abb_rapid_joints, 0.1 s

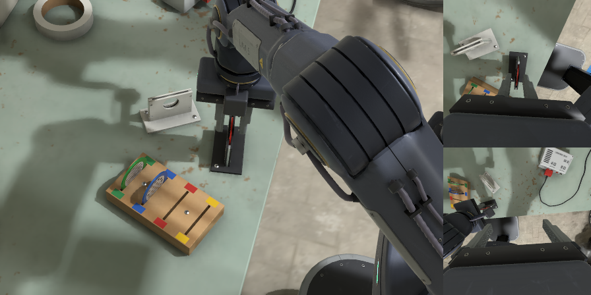R joints 13 14 25 87 -26 85 14, 442 -256 283, 0 0 -100, 0 -100 0, 110. L joints -29 56 15 84 -33 59 -19, 438 -95 73, 0 0 -100, -98 -18 0, 24. Torso joints 422. Camera 349 499 884, 9 -56 -83, -96 -26 7
T_ROB_R: MoveAbsJ [13.3,13.9,24.8,86.9,-25.5,85.1,14.3], vmax, fine, tool0;
T_ROB_R: g_MoveTo 110.0;
T_ROB_L: MoveAbsJ [-29.0,55.8,14.8,84.2,-33.0,59.0,-19.2], vmax, fine, tool0;
T_ROB_L: g_MoveTo 24.1;
Set_torso [421.7];

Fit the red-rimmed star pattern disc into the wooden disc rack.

T_ROB_L: MoveAbsJ [-29.0,55.9,14.9,84.1,-32.9,59.2,-19.3], vmax, fine, tool0;
T_ROB_L: g_MoveTo 0.1;
